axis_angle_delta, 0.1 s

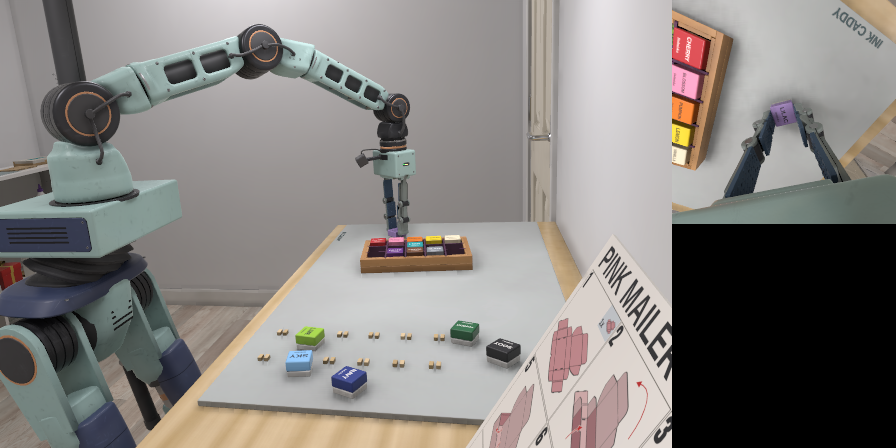R 484 494 47, 0 0 -100, -71 71 0, 33. Base. Camera 703 -858 401, -26 94 -24, 97 25 -8

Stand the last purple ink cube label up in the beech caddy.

position: 0.0 -0.2 1.2; rotation: 0.01 0.01 -1.00 0.3; gripper: 2.5
base: 0.0 0.0 0.0
